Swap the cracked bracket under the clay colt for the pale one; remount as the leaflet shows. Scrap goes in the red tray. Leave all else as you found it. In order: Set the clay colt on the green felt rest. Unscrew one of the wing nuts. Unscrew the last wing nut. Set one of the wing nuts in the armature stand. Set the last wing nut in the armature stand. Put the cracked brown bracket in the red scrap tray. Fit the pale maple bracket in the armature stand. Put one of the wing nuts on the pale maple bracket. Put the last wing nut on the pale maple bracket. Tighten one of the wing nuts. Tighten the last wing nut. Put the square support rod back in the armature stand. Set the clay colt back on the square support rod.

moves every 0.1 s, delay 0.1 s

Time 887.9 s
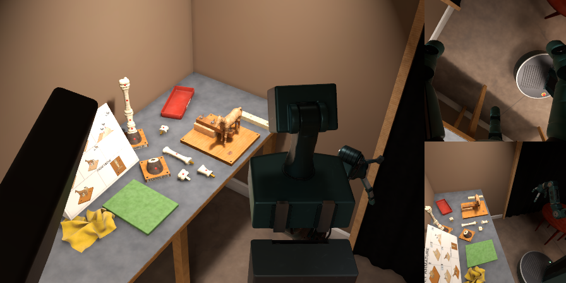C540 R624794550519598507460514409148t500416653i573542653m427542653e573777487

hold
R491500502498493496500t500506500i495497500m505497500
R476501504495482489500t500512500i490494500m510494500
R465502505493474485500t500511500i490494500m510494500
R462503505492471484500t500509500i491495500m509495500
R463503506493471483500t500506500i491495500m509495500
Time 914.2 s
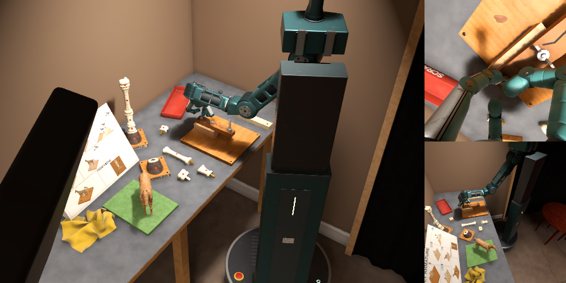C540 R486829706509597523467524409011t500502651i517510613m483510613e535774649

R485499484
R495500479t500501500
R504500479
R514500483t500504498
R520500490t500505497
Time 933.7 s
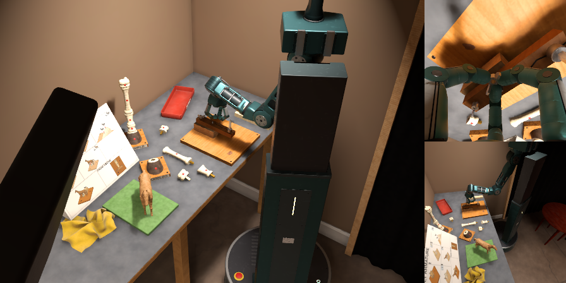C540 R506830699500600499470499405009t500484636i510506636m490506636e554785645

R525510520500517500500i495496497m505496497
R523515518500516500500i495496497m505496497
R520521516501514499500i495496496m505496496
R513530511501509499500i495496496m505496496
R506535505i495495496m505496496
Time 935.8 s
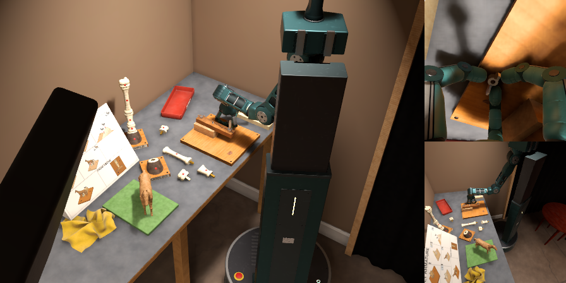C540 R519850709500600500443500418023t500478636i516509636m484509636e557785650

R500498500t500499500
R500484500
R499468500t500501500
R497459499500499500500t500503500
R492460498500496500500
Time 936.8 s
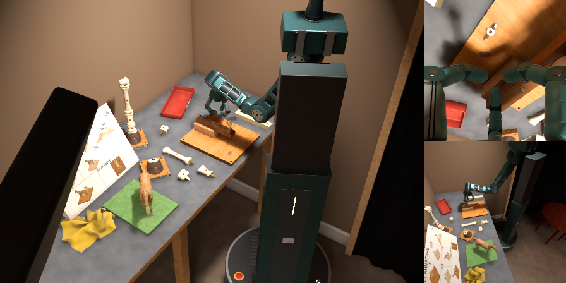C540 R505828706500600500462500408024t500480636i518510636m482510636e551783650

R462488492500483500500
R462488492500482500500
R464489493500484501500
R477493495500490501500
hold
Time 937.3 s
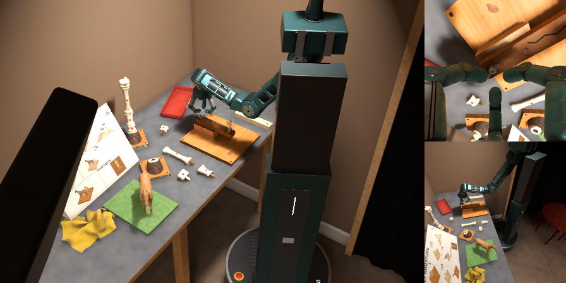C540 R486822702500600500490500400024t500480636i518510636m482510636e541777651

hold
hold
R501500501500500500500
R500502501
R500514501500504500500
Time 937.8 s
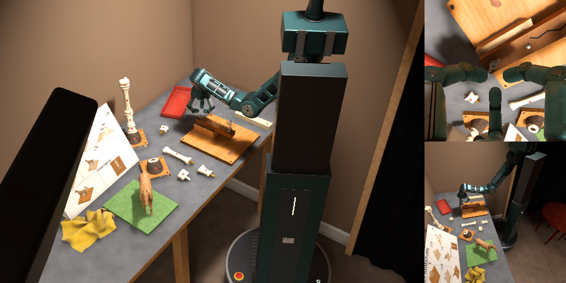C540 R485822701500600500492500400024t500480636i518510636m482510636e540777651

R501525501500507500500
R501527500500505500500
R500520500
R500511500
hold
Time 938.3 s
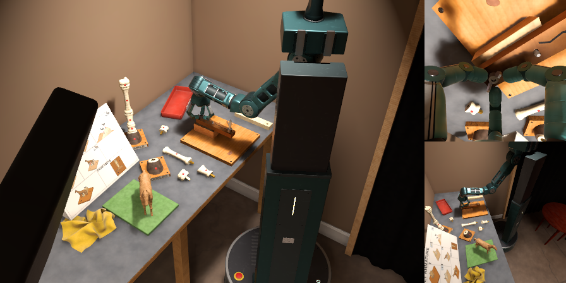C540 R485832702500600500486500401024t500480636i518510636m482510636e540777651

hold
Rt500502500i498499500m502499500
Rt500504500i496498500m504498500
Rt500504500
Rt500504500i496498500m504498500
Rt500504500i496498500m504498500
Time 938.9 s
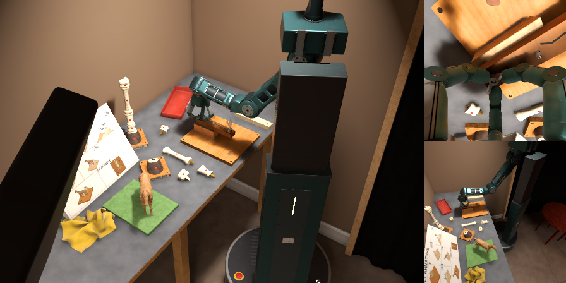C540 R485833702500600500486500401017t500483636i515508636m485508636e540777651

Rt500499500i496498500m504498500
Ri496498500m502499500
Ri495497500m499500500
Rt500503499i499499499m502499499
Rt500506498i497498497m505497497
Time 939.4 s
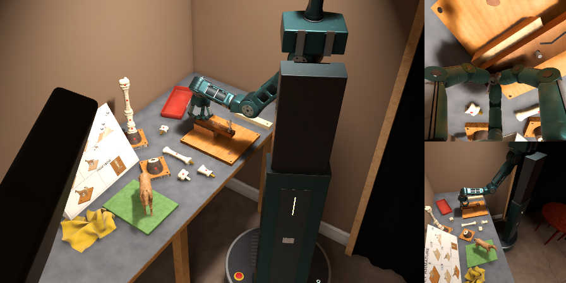C540 R485833702500600500486500401012t500483636i510506637m488507637e540777651

R500500500m505497496
Rt500503498i498498497m504498497
Rt500504498i497498497
hold
Ri498498498
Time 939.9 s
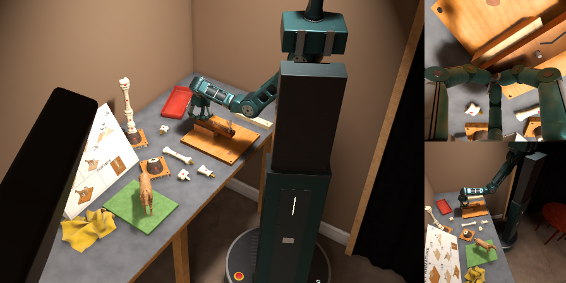C540 R485833702500600500486500401010t500485636i510506636m489506636e540777651

Ri498498498m504497497
R500497500
R500493500
R500487500
R502485502500502500500
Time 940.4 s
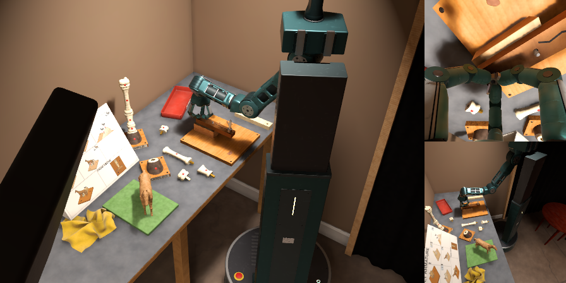C540 R485831702500600500486500401010t500485636i510506636m489506636e540777651

R511493511500509500500
R522504521500515500500
R528511526500519500500i498498498m503497497
R528512527500520500500i498498498m503497497
R528512527500520500500i498498498m503497497
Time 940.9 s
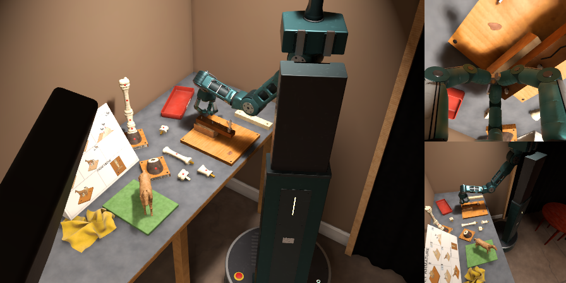C540 R494831710500600500464500407010t500485636i510506636m489506636e541776655

R526515526500519500500i499498498m503496497
R519527518500514499500i499498498m503496497
R510538509500507499500t500504497i498497498m503496497
R503537502t500505497i497497498m504496497
R500527500i497496498m505495496
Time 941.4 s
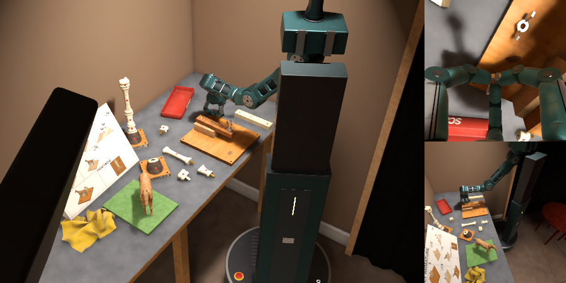C540 R504844719500600499443500418010t500485636i510506635m489506636e542773662

R499514500i497496497m505495496
Rt500505497i497496497m505495496
Ri497496497m505495496
Ri497496497m505495496
Rt500504498i498497498m503496497
Rt500501499i499499499m501499499
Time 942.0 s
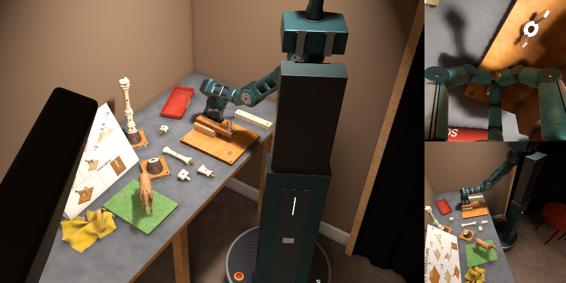C540 R503849719500600500443500418010t500485636i510506635m489506636e540772663

Rt500499500i501500500m499500500
Rt500499500i501501500m499501500
Rt500498500i502501500m498501500
Rt500498500i503502500m498501500
Rt500495500i506503500m494503500
hold
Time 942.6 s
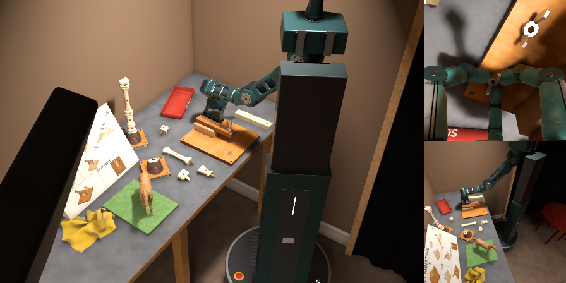C540 R504849719500600500443500418014t500482636i512507636m487507636e540772663

Rt500499500
Ri502501501
R500497500
R500482500
R501465499
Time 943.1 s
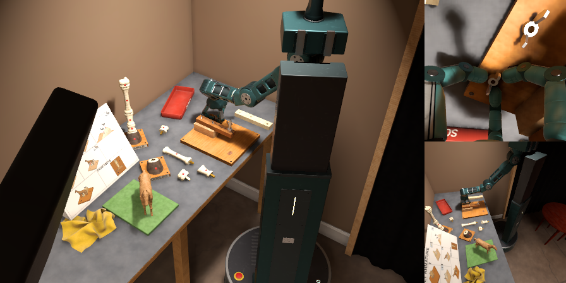C540 R503849719500600500443500418024t500480636i517510636m482510636e541772663

R501455495500495500500
R502456488500489500500
R504464479500480500500
R505473471500472500500
R506479467499467500500
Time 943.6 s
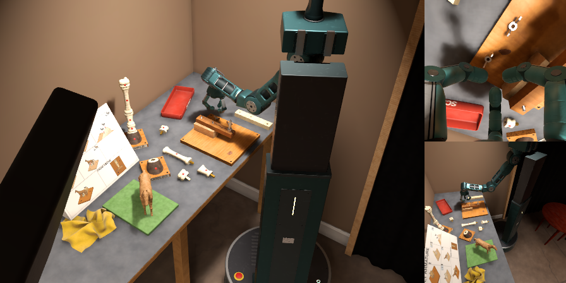C540 R504829715500600500456500410024t500480636i517510636m482510636e547778656

R506479466499466500500
R505479466500466500500
R505480467500466500500
R505480467499466499500
R505481470499469499500
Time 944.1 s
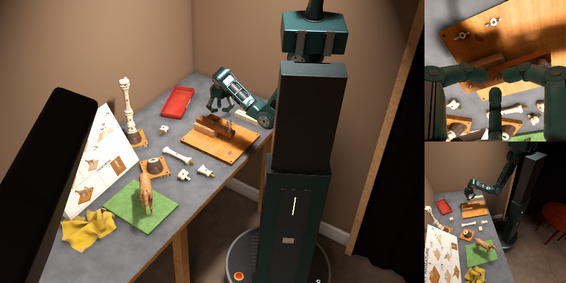C540 R507818698500600501514501401024t500480636i517510636m482510636e559787644

R504488481500480500500
hold
R500500499
hold
Rt500499501i501501501m500500501
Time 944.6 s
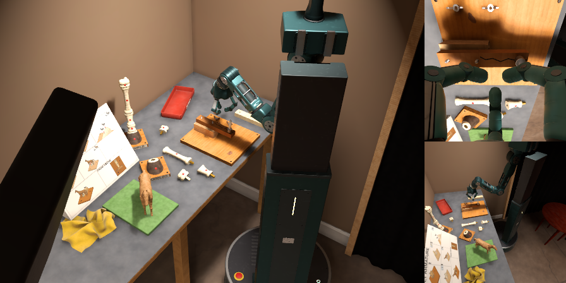C540 R509813689500600501543501410024t500480636i517510636m482510636e563789640

Rt500492507i507504507m494504507
Rt500476515i524514516m477513516
Rt500454517i539523517m461523517
Rt500448509i546527509m454527509
Rt500464502i532518501m468518502
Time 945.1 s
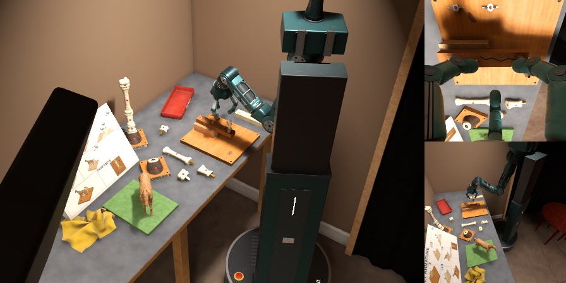C540 R509813689500600500543500410072t500456652i538522652m462522652e563789640

Rt500479497i519511497m481511497
Rt500492498
hold
hold
hold
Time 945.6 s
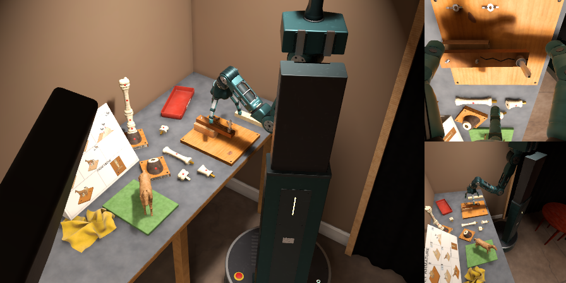C540 R509813689500600500543500410148t500416652i572542653m428542653e563789640

R500504500t500506500i498499500m503499500
R500508500t500513500i493496500m507496500
R500511500t500512500i490494500m510494500
R500511500t500509500i491495500m510494500
R500511500t500506500i491495500m510494500
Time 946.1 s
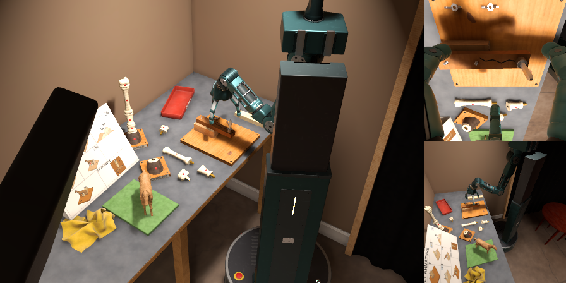C540 R508816689500600500543500410133t500427653i566538653m434538653e564789640

R500510500i491495500m510494500
R500510500t500504500i491495500m510494500
R500510500t500505500i491495500m510494500
R500510500t500507500i491495500m510494500
R500510500t500508500i491495500m504498500
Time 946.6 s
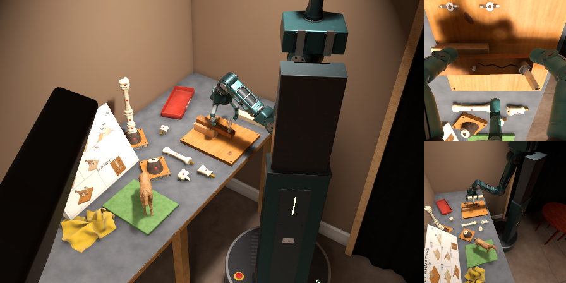C540 R508821689500600500543500410106t500435653i553530653m449529653e566789638

R500510499t500508500i497498500m504498500
R500509499t500508500i496498500m503498500
R500506500t500508500i497498500
Rt500499500i494497499m505497499
Rt500501500i499499500m501500500
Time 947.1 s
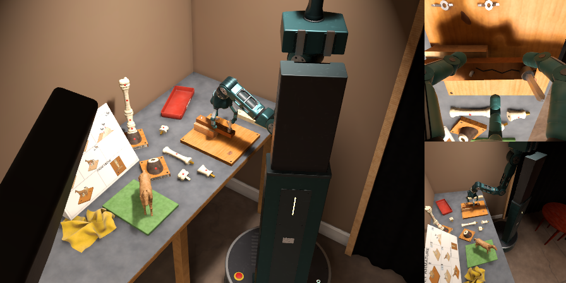C540 R508826689500600500543500410086t500447653i545526653m457525653e567790637

Rt500505500i497498500m502499500
Rt500505500
Rt500505500
Ri496497499m505497499
R500502500t500506499i491495498m509495499
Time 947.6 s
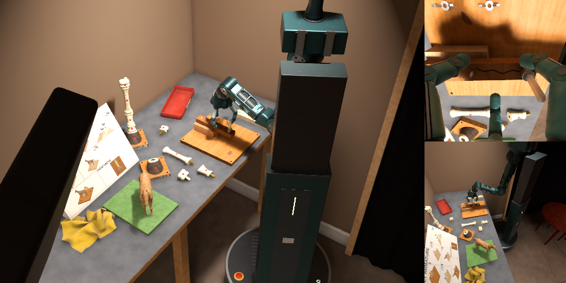C540 R508826689500600500543500410078t500452653i541523653m459524652e567790637

R500510500t500501500i501500500m500500501
R500518500m497502501
R500521500i505503501
R501518499
R501511499
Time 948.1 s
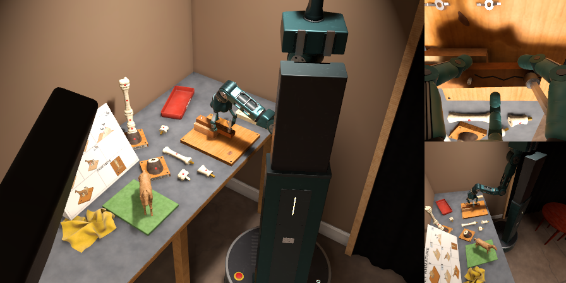C540 R508832689500600500543500410075t500454653i539523653m461523653e568790636

hold
hold
Rt500503500i498499500m503498500
Rt500509500i493496500m508496500
Rt500512500i490494500m511494500
Rt500513500i489494500m511494500
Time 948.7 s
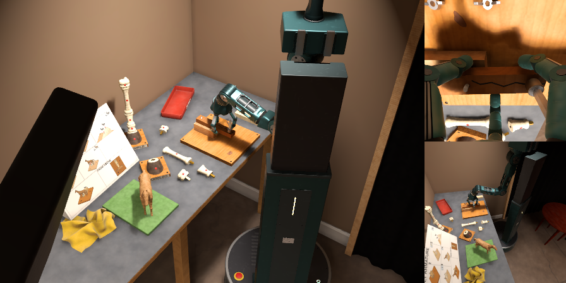C540 R508835689500600500543500410070t500457653i538522653m463522653e569790636

Rt500513500i489494500m511494500
Rt500513500i489494500m505497500
Rt500502500m502499499
Rt500503498i496498498m509495497
Rt500506496i494497496m516491494
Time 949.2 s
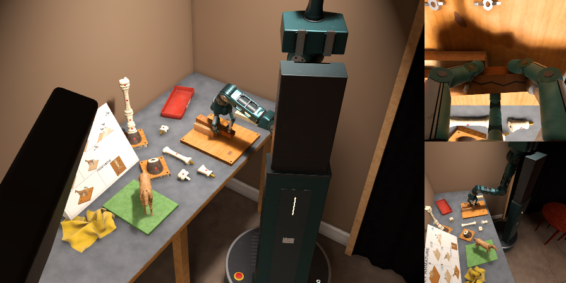C540 R509835689500600500543500409044t500472654i525514653m470518654e569790636

Rt500509496i491496495m519489493
Ri491496496
Ri492497497m516491494
Ri492495496
hold
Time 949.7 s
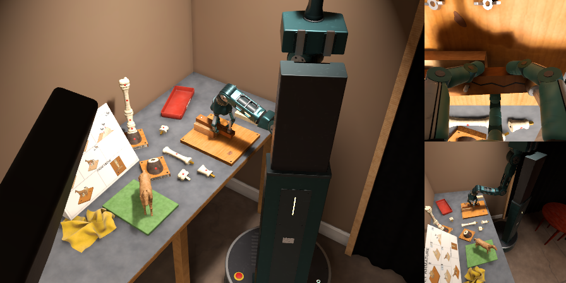C540 R508835689500600500542500409042t500473652i523513651m470517653e569790636

hold
R500495500
R500489500
R499482500
R500476500
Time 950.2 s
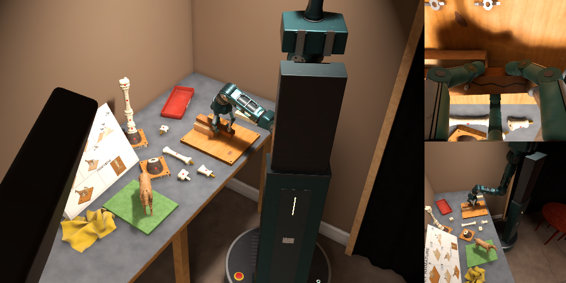C540 R508833689500600500543500410041t500474652i522513650m470517653e569790636

R500470500
R503470502499501500500
R518478509499506500500
R535488518500512499500
R545494522500515499500
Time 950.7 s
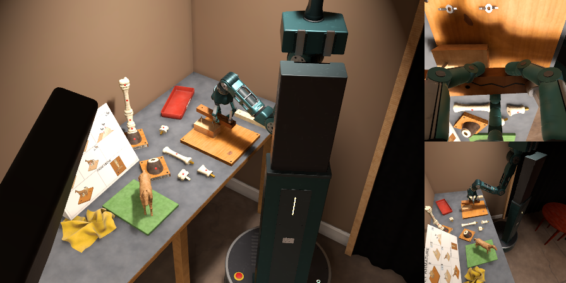C540 R511820691499600500540500408040t500474651i522513650m470517653e566790638

R546494523500516500500
R546494523500516500500
R545494523500515500500
R545494523500515499500
R544494523500515499500
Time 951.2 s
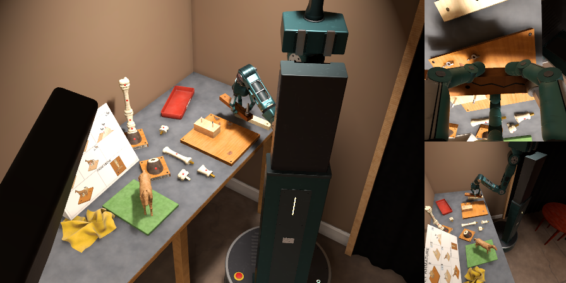C540 R534817703499600500513500401040t500474651i522513650m470517653e573790639

R544494523500516499500
R545494523500516499500
R546494523500516499500
R545493523500515499500
R544493523501515500500
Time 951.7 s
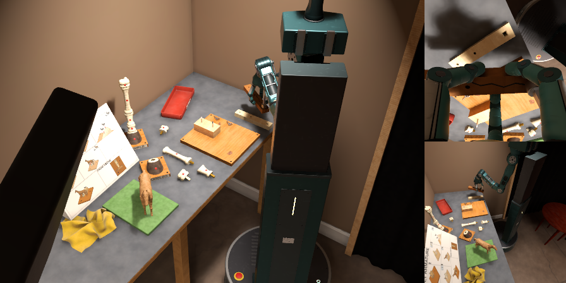C540 R558814715500600499485499401040t500474651i522513650m470517653e575790644

R542494521501514500500
R527496513500509499500
R510498505500504499500
hold
hold
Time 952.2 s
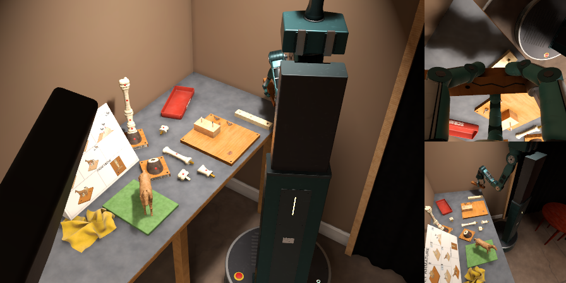C540 R574812723500600500466499406040t500475651i522513650m470517653e578788651

hold
hold
B497500503
B487500511
B472499522
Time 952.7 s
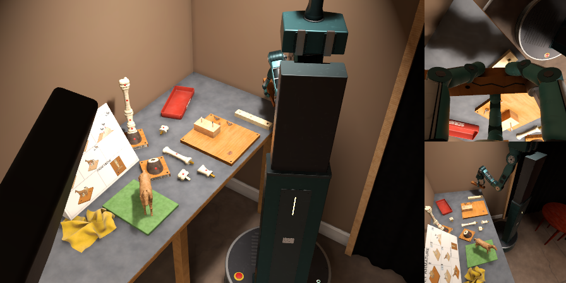C540 R574812723500600500466500406040t500475651i522513650m470517653e578788650

B458499534
R498496494 B447498542
B441498547
B438497550
B438497550
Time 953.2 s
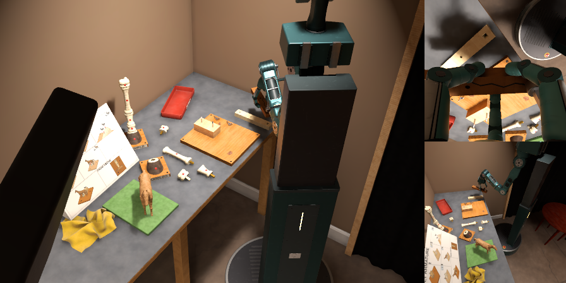C540 R559812699500600500478500402040t500475651i522513650m470517653e572788628

B444498545
B453498536
B465499528
B480499516
R501501504 B496500507
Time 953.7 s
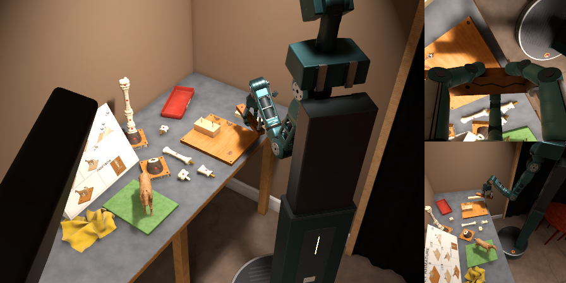C540 R545812667500600500493500400040t500475651i522513650m470517653e569788600

B510500510
B522500523
B533501538
R498501501 B544502551
R497500500 B554503560
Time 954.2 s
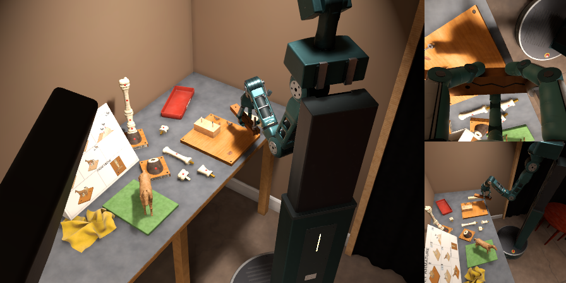C540 R538812671500600500499500400040t500475651i522513650m470517653e565788604

B561503566
B565504572
B568505575
R499500499500499500500 B569505576
B567505572
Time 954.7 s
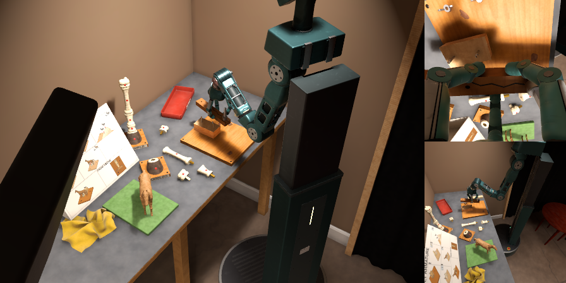C540 R501812687500600500523500403040t500475651i522513650m470517653e544788628

B562504568
B556504561
B548503551
R502498499 B539502540
B527501527
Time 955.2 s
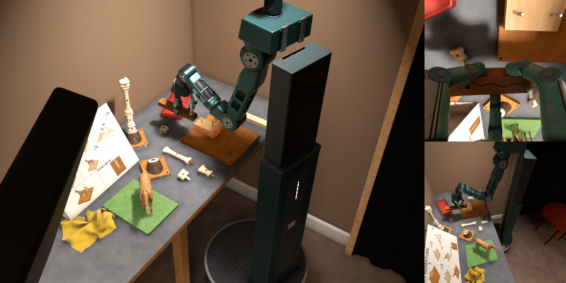C540 R462812693500600500546500411040t500475651i522513650m470517653e518788646

B515501515
R503498499
hold
hold
R500499499500501500500
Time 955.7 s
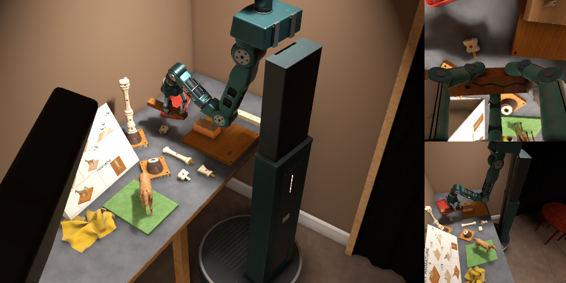C540 R454812694500600500551500414040t500475651i522513650m470517653e512788650

hold
R499500501
hold
hold
hold
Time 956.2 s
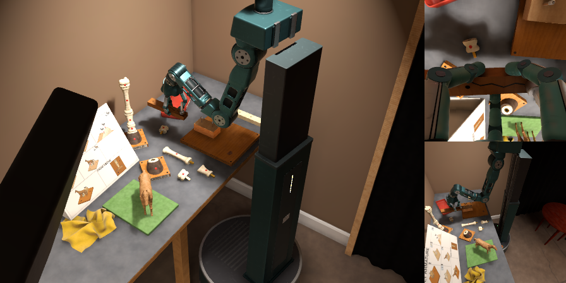C540 R454812693500600500550500413040t500475651i522513650m470517653e512788650

hold
B500500500
R500504500e500504500
R500511500e500511500
R500519500e500518500
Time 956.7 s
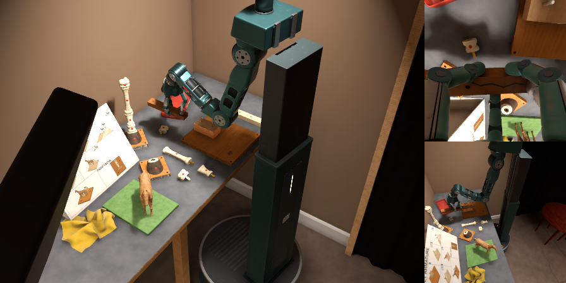C540 R454813693500600500550500413040t500475651i522513650m470517653e512789650

R500524500e501522499
R500526500e502523499
R500523500e501522500
R500521500e500521500
R500519500e499521500
